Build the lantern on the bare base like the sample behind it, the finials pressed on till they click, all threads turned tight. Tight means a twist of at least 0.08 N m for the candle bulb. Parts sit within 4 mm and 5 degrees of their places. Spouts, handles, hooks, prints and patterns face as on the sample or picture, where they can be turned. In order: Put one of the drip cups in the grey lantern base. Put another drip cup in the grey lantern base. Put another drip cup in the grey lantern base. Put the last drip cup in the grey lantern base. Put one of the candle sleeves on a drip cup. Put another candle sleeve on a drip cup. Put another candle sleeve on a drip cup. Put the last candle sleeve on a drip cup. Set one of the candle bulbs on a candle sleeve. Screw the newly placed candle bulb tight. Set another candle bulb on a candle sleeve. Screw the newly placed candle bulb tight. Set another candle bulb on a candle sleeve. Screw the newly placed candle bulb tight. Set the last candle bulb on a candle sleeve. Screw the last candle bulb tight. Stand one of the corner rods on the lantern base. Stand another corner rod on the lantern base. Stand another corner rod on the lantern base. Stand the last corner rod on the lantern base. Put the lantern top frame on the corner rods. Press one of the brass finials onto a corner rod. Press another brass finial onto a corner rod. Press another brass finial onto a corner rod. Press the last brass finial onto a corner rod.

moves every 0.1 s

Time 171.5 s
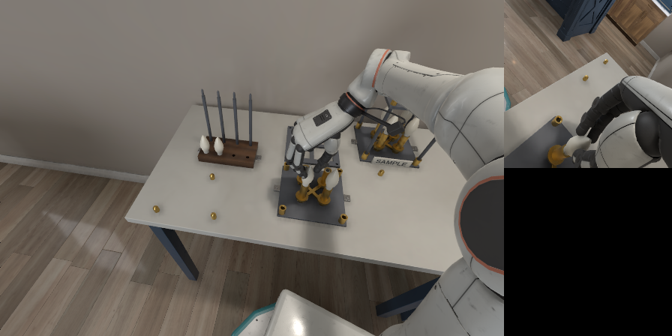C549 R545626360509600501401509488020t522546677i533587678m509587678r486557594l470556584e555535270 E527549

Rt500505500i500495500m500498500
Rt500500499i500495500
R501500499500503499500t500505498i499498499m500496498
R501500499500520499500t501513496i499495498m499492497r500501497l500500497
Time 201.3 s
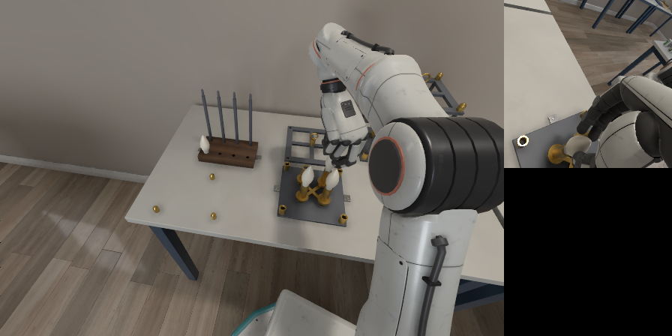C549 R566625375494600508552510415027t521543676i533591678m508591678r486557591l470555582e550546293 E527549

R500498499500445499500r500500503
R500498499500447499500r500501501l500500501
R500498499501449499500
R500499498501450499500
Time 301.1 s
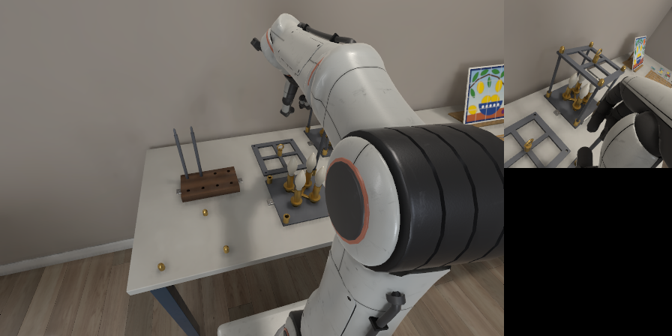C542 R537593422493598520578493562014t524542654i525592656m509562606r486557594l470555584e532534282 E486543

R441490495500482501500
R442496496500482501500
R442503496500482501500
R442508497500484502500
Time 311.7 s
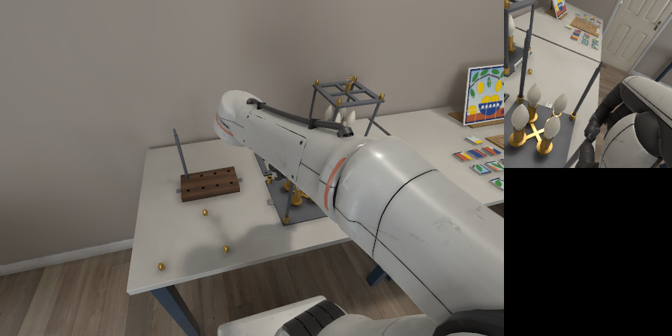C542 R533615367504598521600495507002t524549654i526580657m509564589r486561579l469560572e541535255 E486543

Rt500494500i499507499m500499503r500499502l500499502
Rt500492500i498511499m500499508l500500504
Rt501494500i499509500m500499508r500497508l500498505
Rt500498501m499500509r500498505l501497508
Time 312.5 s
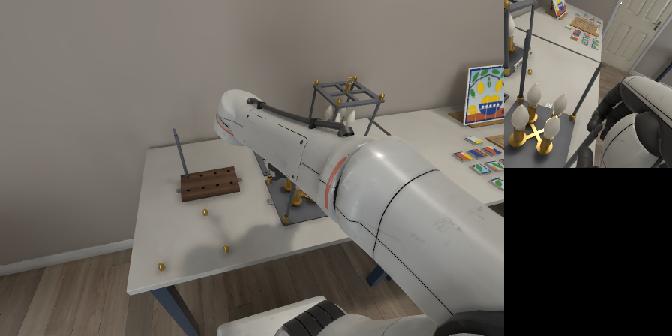C542 R533614367504598521600495507014t524542654i525592656m509562604r486555591l469557582e541535255 E486543

R500474500r500501502l500499502
R499469500r500501502
R496471502500498500500l500499501
R485478509500493500500r500501502l501499501
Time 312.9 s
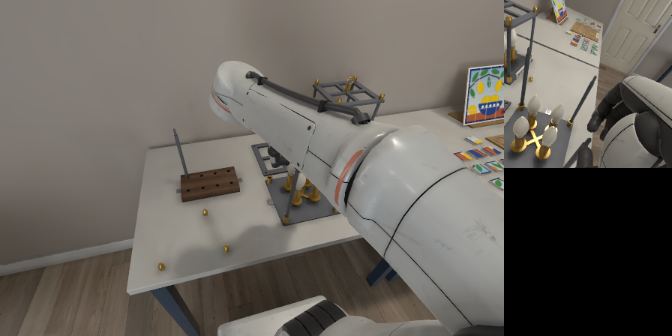C542 R531601368503598521599495509014t524542654i525592656m509562605r486556593l469556584e542536254 E486543

R473483516500487500500
R461486523500478500500
R453487527500470500500
R450487529500465500500
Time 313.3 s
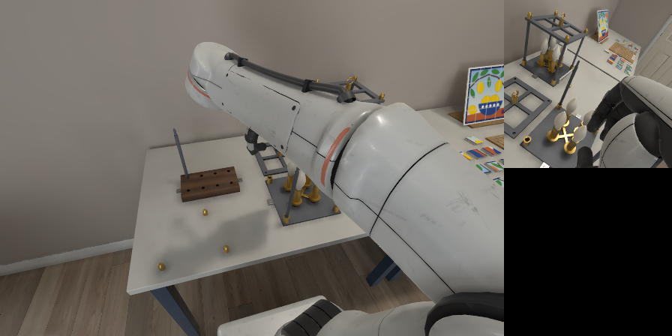C542 R513595379497598520590494544014t524542654i525592656m509562605r486557594l470555585e542535258 E486543

R449488529501462501500
R449492529501461502500
R448496528501460502500
R447502528502462502500
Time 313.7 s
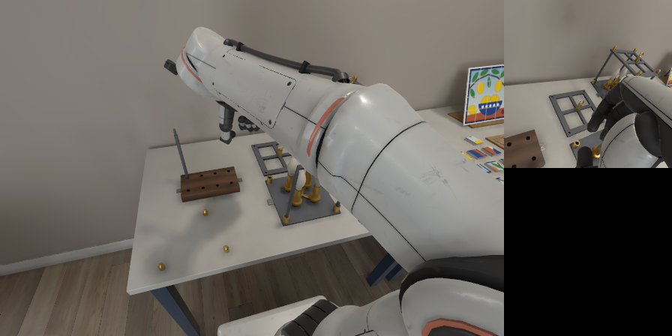C542 R490593391487598513551495586014t524542654i525592656m509562605r486557594l470555585e540534262 E486543

R447505527502465503500
R446507527502470503500
R447506527502477503500
R446506526502486503500
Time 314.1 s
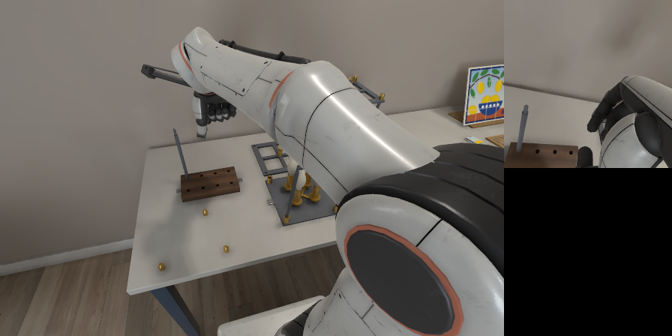C542 R467596402482598507514496599014t524542654i525592656m509562605r486557594l470555585e533533274 E486543

R446506526
R447507525
R451509523
R463510518
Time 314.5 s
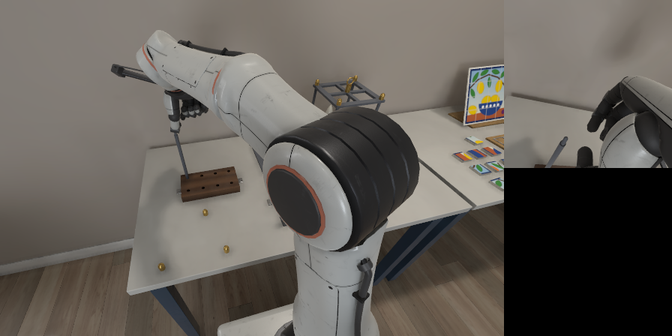C542 R447599412482598507512495599014t524542654i525592656m509562605r486557594l470555585e521536290 E486543

R474509512
R487505506
hold
hold
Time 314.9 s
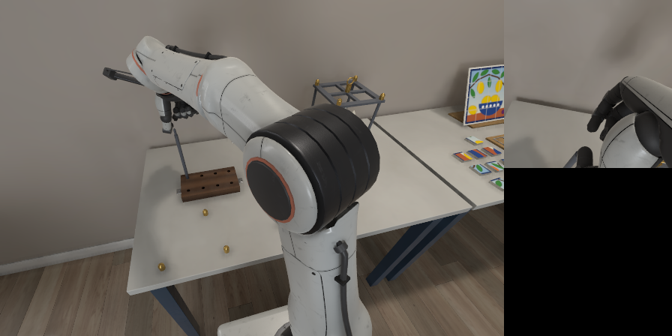C542 R440602415481598508512495599014t524542654i525592656m509562605r486557594l470555585e516538295 E486543

hold
hold
R501499499500500500500
R501504498
R501512497
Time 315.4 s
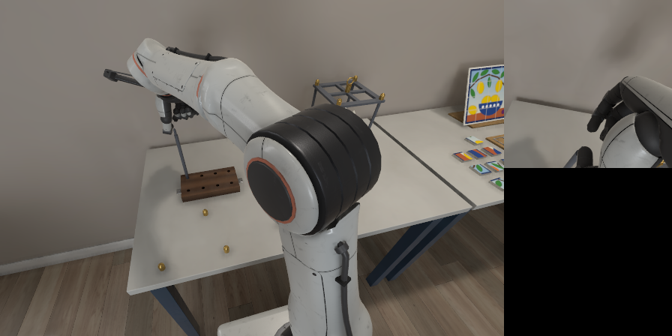C542 R440603415480598508512494599014t524542654i525592656m509562605r486557594l470555585e517537295 E486543

R502520497
R502524498
R501524499
R501521499
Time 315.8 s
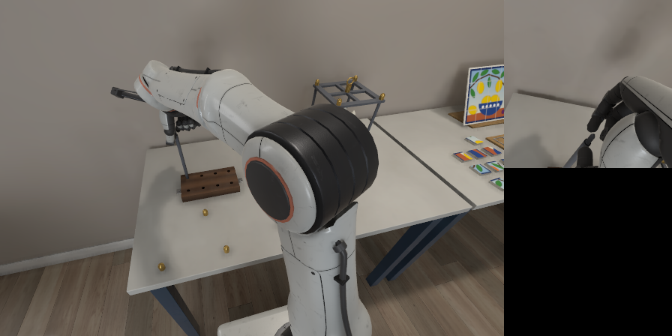C542 R440614414480598508512495599014t524542654i525592656m509562605r486557594l470555585e516538295 E486543

R502513499
R502505499
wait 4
R501498499
R502497499
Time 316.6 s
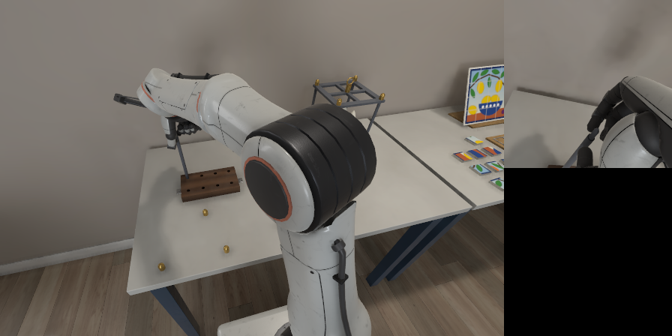C542 R440616414480598508512494599014t524542654i525592656m509562605r486557594l470555585e516538295 E486543

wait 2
R501499499
hold
R501500499t500504500i500495500
hold
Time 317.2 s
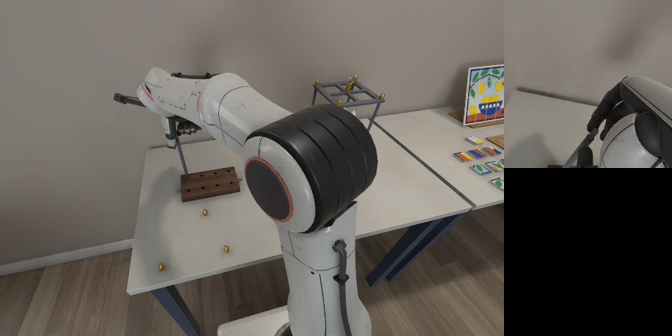C542 R440616414480598508512494599011t524544654i525590657m509562605r486557594l470555585e516538295 E486543

R501500499t500504500i500495500
Ri501495500
Rt500502500i501495500
Rt500502500i501495500
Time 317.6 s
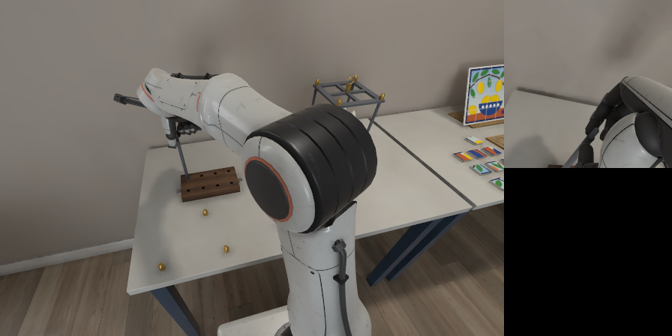C542 R440616414480598508512494599005t524547654i526585657m509562605r486557594l470555585e516538295 E486543

Rt500503500i500495500
Rt500504500i500495500
Rt500504500i500495500
Rt500499500i500499499
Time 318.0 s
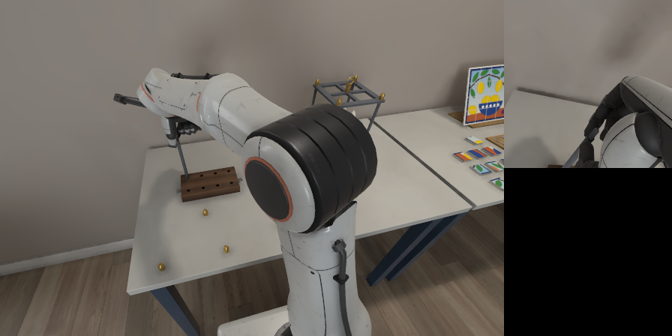C542 R440616414480598508512494599000t524550655i526580658m509561605r486557594l470555585e516538295 E486543

Rt501502498i501496497m500500499r500500498l500500498
Rt501507496i502492495m500500496r500500496l501500496
Rt501510495i502490495m500500495r500500496
R501495499t501509496i501492496m500500495r500500496l501501496
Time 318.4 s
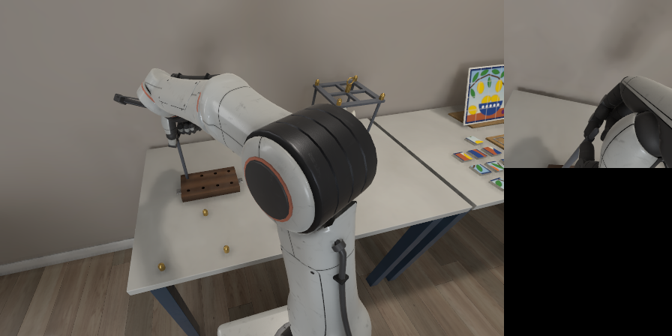C542 R440616414480598508512495599000t525550653i527578656m509562601r486557590l470555581e516538295 E486543

R501487499t501510496i501491496m500500495r500500496l501501496
R502476499m500500496r499500496
R503466499500501500500m500500496r499501496l500501497
R514461500500504500500m500500496r500501496l500501497
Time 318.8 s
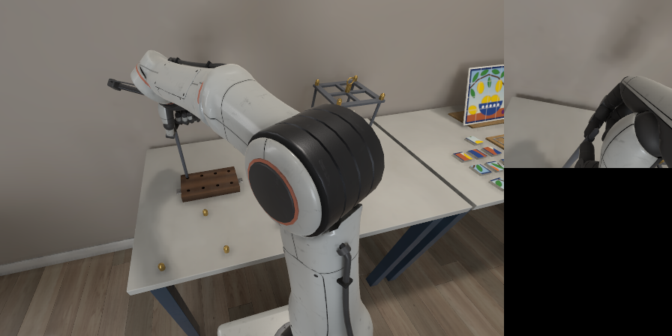C542 R441605414480598508513494599000t524550654i526578656m509562595r486557585l470557577e517537294 E486543

R531460501500508500500
R548467502500513500500m500500496r500501496l500501497
R558481502500517500500
R561494503499519500500m500501497r499502498l500501498
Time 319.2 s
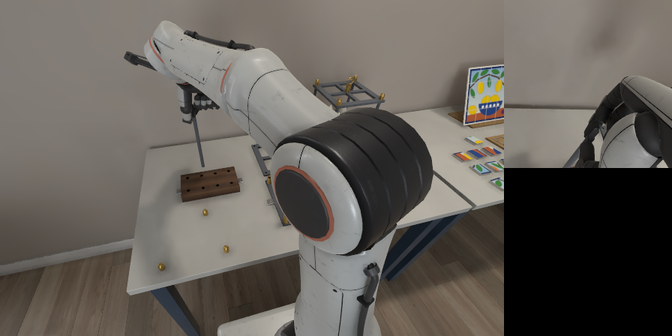C542 R461594416482597513534494594000t524551654i526578656m509562591r486558581l469558573e523535289 E486543

R564501504499521499500
R563504504500522499500m500502499r499502499l500501499
R563507504500523498500
R564508504500523498500r500502499
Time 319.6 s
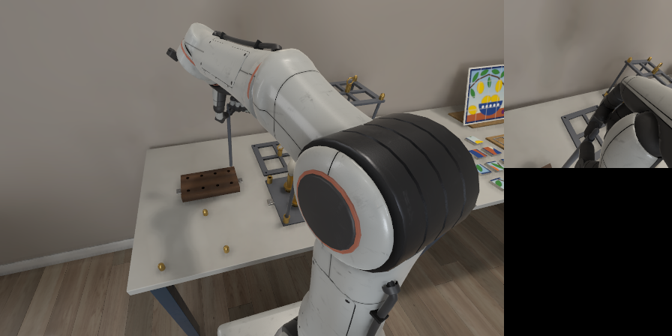C542 R488596418486597518562495578000t524551654i526578656m509564589r486560580l469559572e527534285 E486543

R563509504499521499500
R561510504499519499500
R559511505500516498500
R550512504500512498500
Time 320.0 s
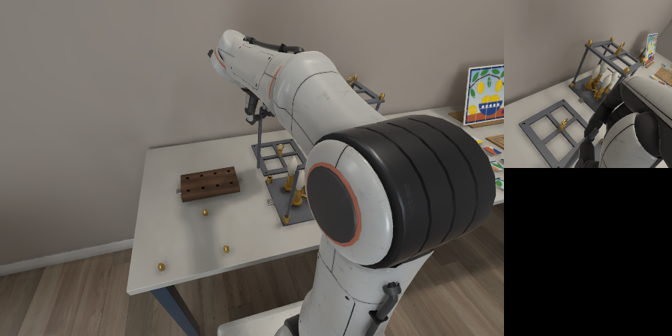C542 R514600420491598520580495560000t524551654i526578656m509564589r486561580l469559572e529534285 E486543

R539512502500508498500
R524509501500505499500
R510505500
hold
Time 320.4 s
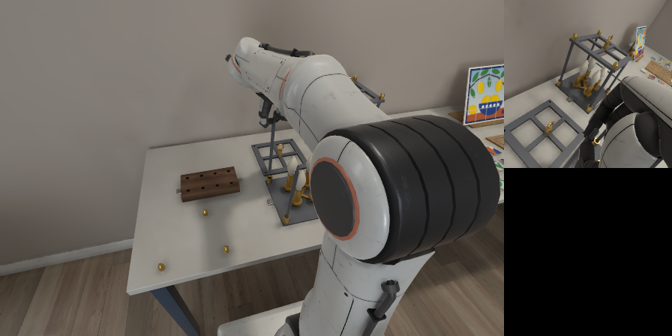C542 R522604420492598520583495555000t524551654i526578656m509564589r486561580l469559572e530534286 E486543

hold
R500499499500500499500
hold
hold
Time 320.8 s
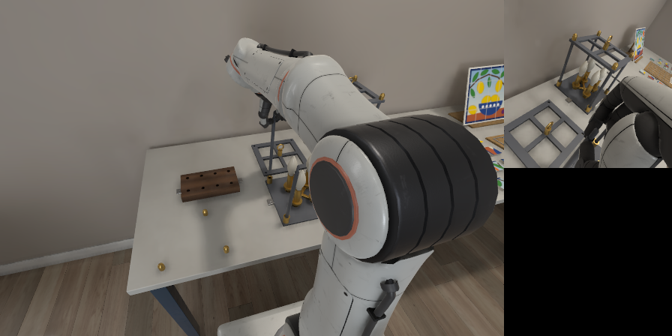C542 R522604420493598520583494555000t524551654i526578656m509564589r486561580l469559572e530534286 E486543

hold
hold
R500500499
hold
hold
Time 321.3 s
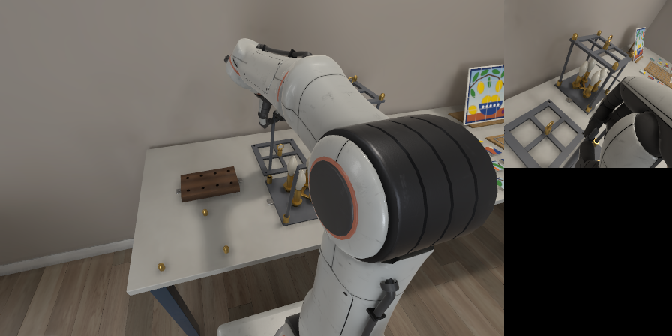C542 R522604420493598520583494555000t524551654i526578656m509564589r486561580l469559572e530534286 E486543

hold
R501500498
R501502496
R501502492
R500502488
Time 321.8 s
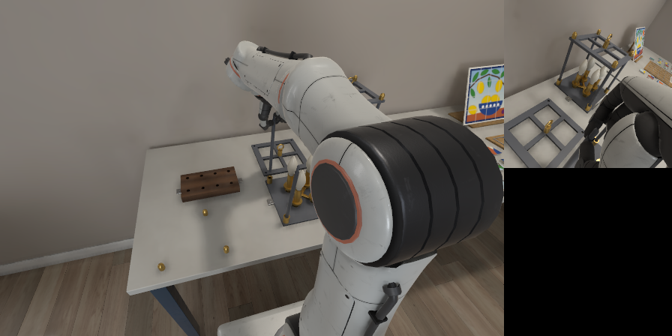C542 R522605419493598520583494555000t524551654i526578656m509564589r486561580l469559572e530534284 E486543

R500501486
R500502487
R501502491
R501502495
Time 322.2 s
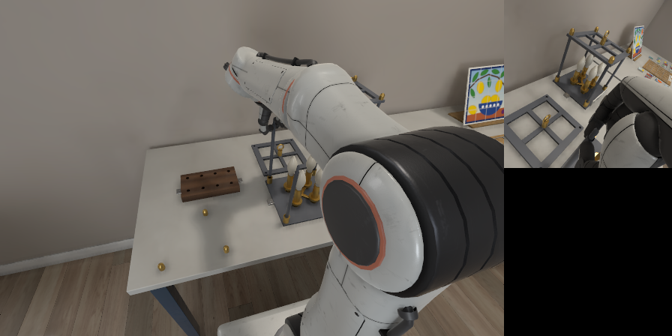C542 R522606414493598521583494555000t524551654i526578656m509564589r486561580l469559572e531533280 E486543

R501501498
R500501499
R500503499
R501505499
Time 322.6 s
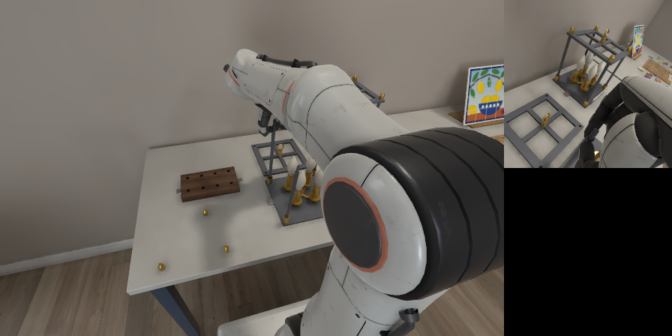C542 R522607414493598520583494555000t524551654i526578656m509564589r486561580l469559572e531533280 E486543

R501507499
R501509499
R500513499
R500515499
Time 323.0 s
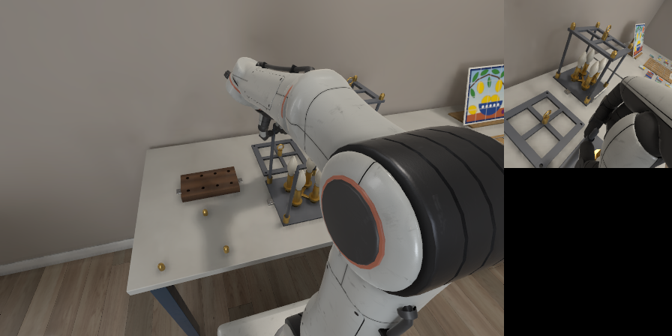C542 R522612413493598520583494555000t524551654i526578656m509564589r486561580l469559572e531533281 E486543

R500511499
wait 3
Rt501508497i501494497
Rt500503499i500498499
Rt500499500i500501500
Rt500498500i500501500
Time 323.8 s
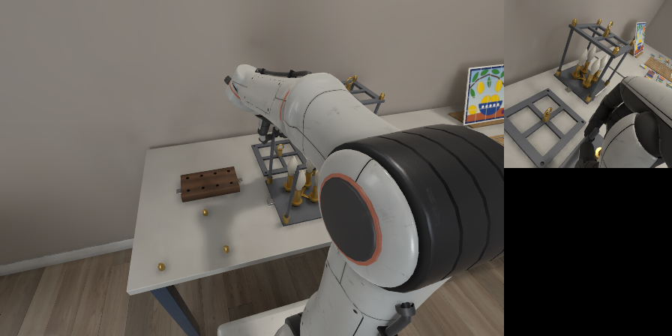C542 R522614413493598520583494555000t524550654i526579656m509564589r486561580l469559572e531533281 E486543

Rt500498500i500501500
Rt500498500i500502500
Rt500494501i499507500m500499502r500499502l500499502
Rt500488501i498513500m500499508r500500505
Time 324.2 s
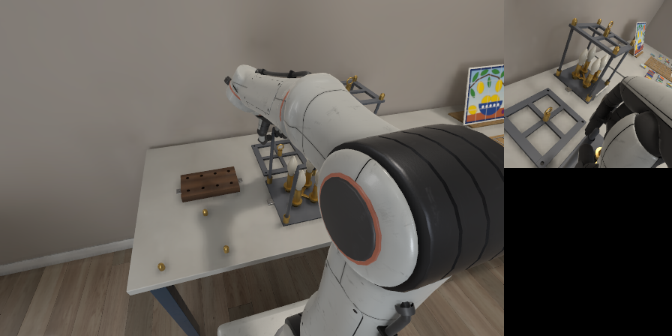C542 R522615413493598520583494555008t524545654i525584656m509563591r486560581l469559573e531533281 E486543

Rt499485501i498517500m500497511r500499506l501497507
Ri498513500m500498510r500495506l501499504
Rt499496500i499507500m500500507r500496506l501498507
Rm500501505r500499506l501499506
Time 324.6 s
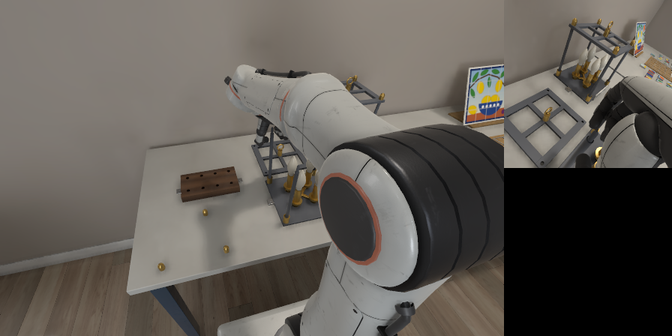C542 R522615413493598520583494555027t523533655i523600656m509561603r486556589l469556580e531533281 E486543

Rr500501505
Rr500500503
R500497499r500500502l500500501
R500485499
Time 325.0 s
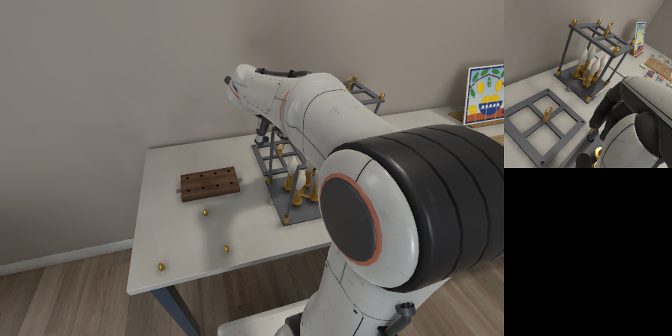C542 R522614413493598520583494555027t523533655i523600656m509562605r486557593l470556584e531533281 E486543

R501472500
R502464503500501500500
R504464510500503500500
R507477524500506500500
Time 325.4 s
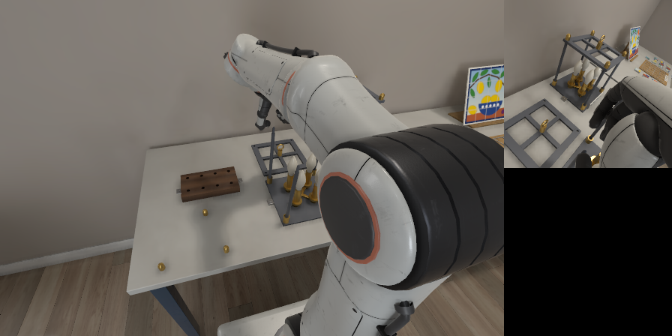C542 R523599417494598521585494552027t523533655i523600656m509562605r486557594l469556584e531533282 E486543

R511495537499510500500
R513517544499514500500
R513534543500517500500
R512546539501519500500
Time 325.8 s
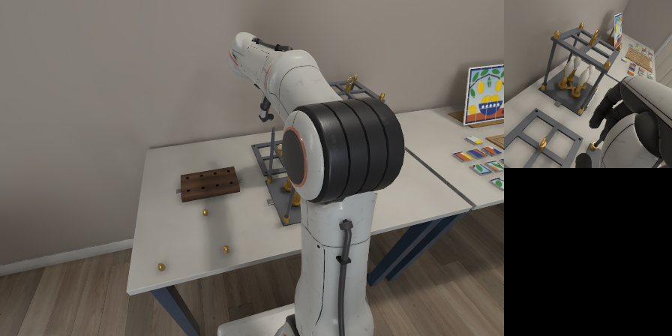C542 R529608435498598520595495532027t523533655i523600656m509562605r486557594l469556584e526539303 E486543

R512550536501520499500
R511552532501520499500
R511554530501520499500
R510553527501517500500
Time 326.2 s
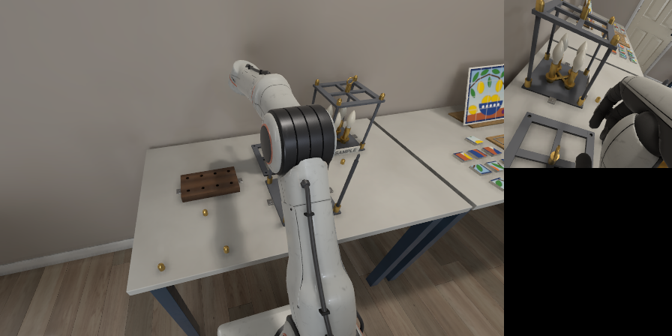C542 R534631449505598520600494502027t523533655i523600656m509562605r486557594l469556584e521553328 E486543

R509550522501514500500
R507541514501510500500
R504530508501506500500
R502514503501503500500
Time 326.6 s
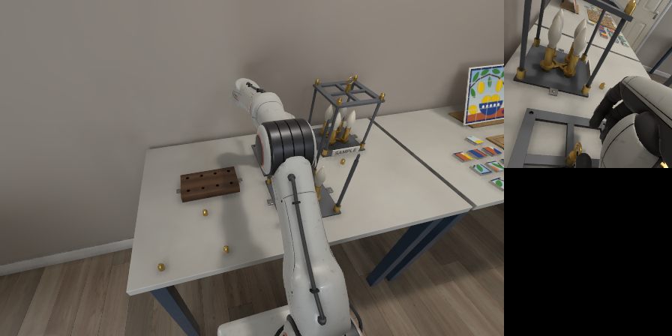C543 R536647454507598519599495489027t523533655i523600656m509562605r486557594l469556584e519567341 E486543

hold
R500498499
hold
R500502499
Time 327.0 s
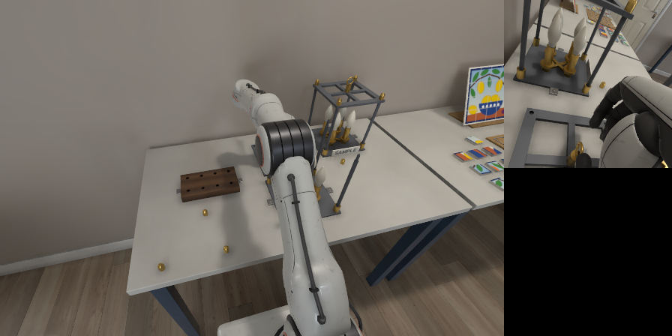C542 R536648455508598520599495488027t523533655i523600656m509562605r486557594l469556584e519568342 E486543

R500510499
R500519499
R500526499501499499500
R500528499
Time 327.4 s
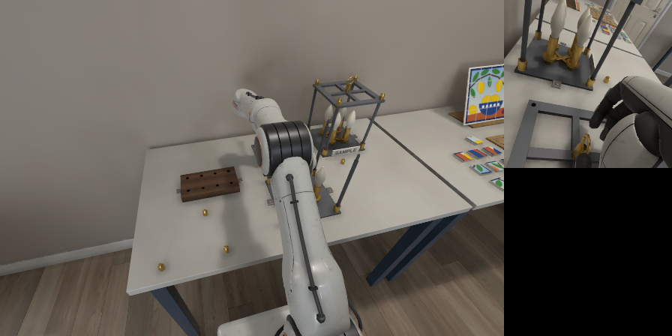C542 R536657455508598520599494489027t523533655i523600656m509562605r486557594l469556584e519570343 E486543

R500526499500500500500
R500519499
R500510499
hold
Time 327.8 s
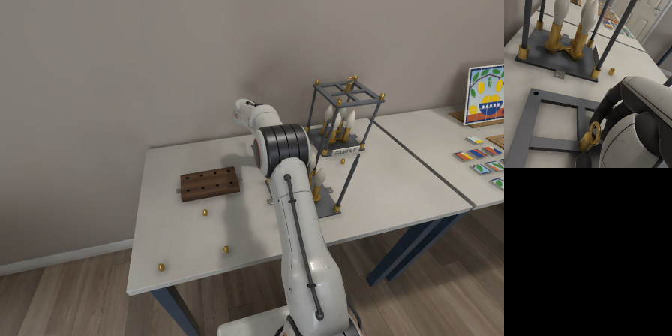C542 R536665455508598520599494489027t523533655i523600656m509562605r486557594l469556584e518572344 E486543

hold
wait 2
Rt501505500i500497500
R501500499t501507500i500495500
Ri501495500
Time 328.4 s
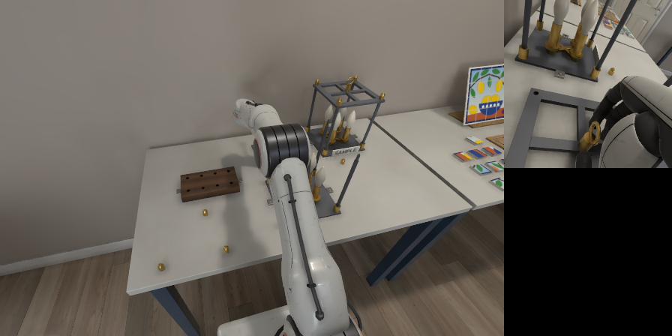C542 R536665455508598520599494489022t524537655i524597656m509562605r486557594l469556584e518572344 E486543

Ri501495500
Ri500495500
Rt500501500i500495500
Rt500502500i500495500
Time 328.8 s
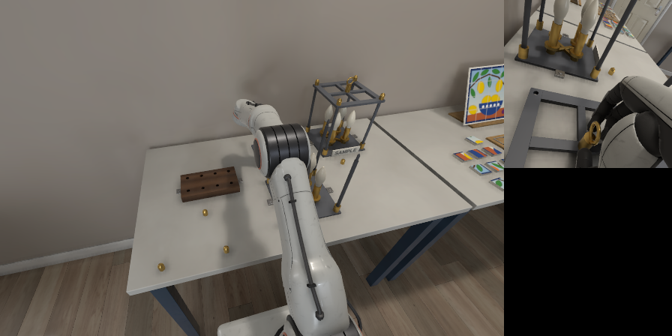C542 R536665455508598520599494489015t524540655i524591657m509562605r486557594l469556584e518572344 E486543

Rt501503500i501495500
Rt501503500i501495500
Rt500504500i500495500
Ri500495500
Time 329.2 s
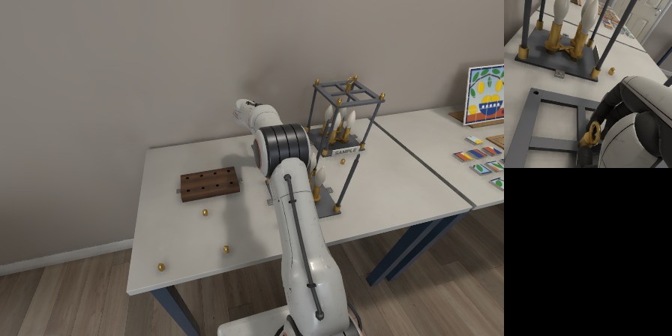C542 R536665455508598520599494489009t525544655i525585657m509562605r486557594l469556584e518572344 E486543

Rt500504500i501495500
Rt500499499i500499499
Rt501505497i501494496m500500498r500500498l501500499
Rt501511495i502489494m500499495r500500496l501501496
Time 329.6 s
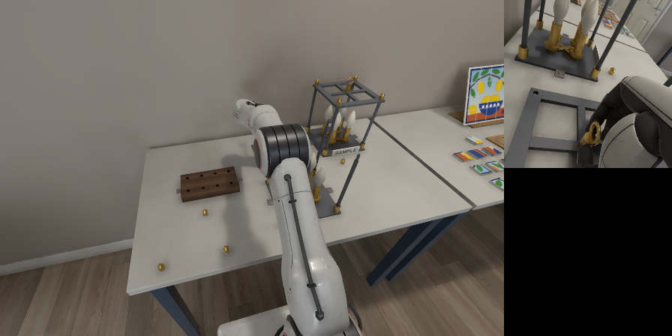C542 R536665455508598520599494489005t525546654i526583656m509562604r486557593l470556584e518572344 E486543

Rt502516493i503485492r500500496
Rm500500495r500500496l501501496
Rt502516494i503485493m500500495r500500496l501501497
Rr500500496l501501497
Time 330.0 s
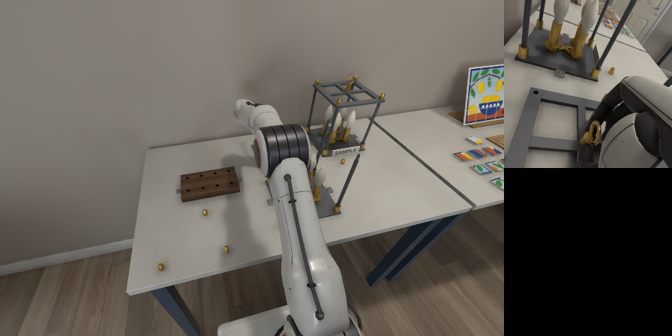C542 R536665455508598520599494489004t525547654i527582656m509561597r486557587l470557579e518572344 E486543

R500497499m500500496r500501496l500501497
Ri502485492m500500496r500501496l500500497
Rm500500496r499501496l500501497
Rm500501496r499501496l500501497
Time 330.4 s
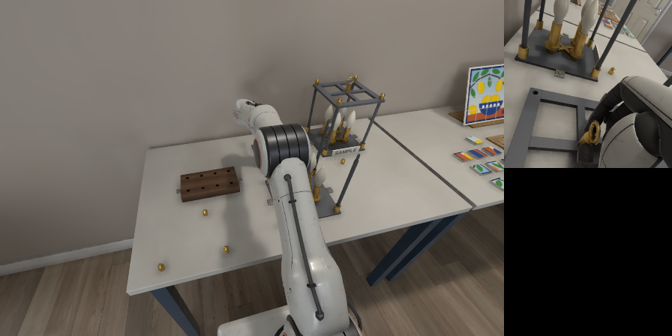C543 R536665454508598520599494489003t525547654i527582657m509561592r486558582l470558575e518572344 E486543

hold
R500494499m500502498r500502498l500501498
R500488499
R500476500
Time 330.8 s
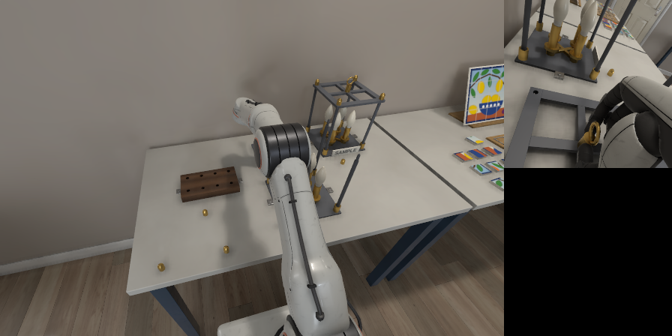C543 R536662454508598520599494489004t525547655i527582657m509563589r486560580l469560572e518572344 E486543

R500464500r499502499
R500451499
R500443498
R499438498
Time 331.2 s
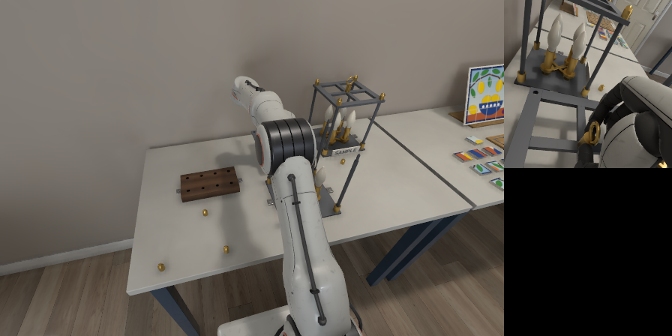C543 R536641454508598520599494489005t525547655i527582657m509564589r485561579l469560572e519567340 E486543

R499437497500501500500
R498438497
R498439496
R497439494500501500500
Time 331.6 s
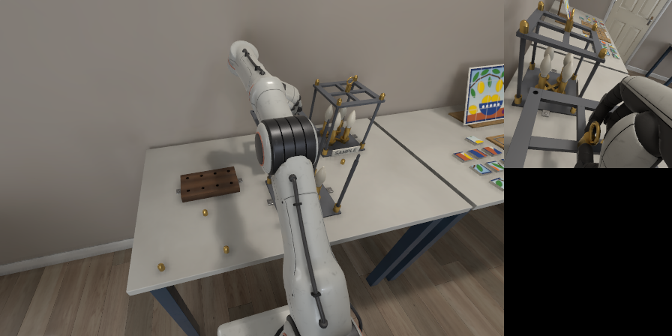C543 R535615453508598520599494488005t525547655i527582657m509564589r485561579l469560572e519565339 E486543

R497439490
R497444484
R499450475
R504461467500501500500
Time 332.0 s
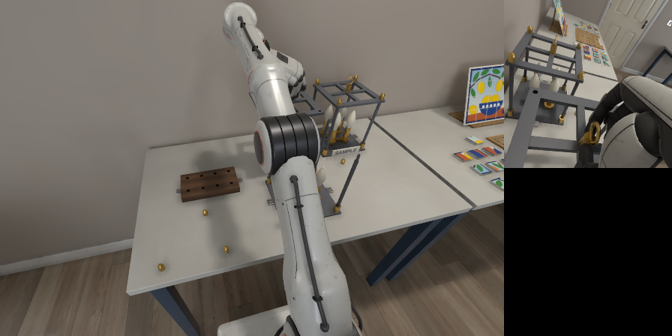C543 R534593445508598520599494487005t525547655i527582657m509564589r485561579l469560572e518562336 E486543

R510470461
R515477458
R518483452499501500500
R521488448
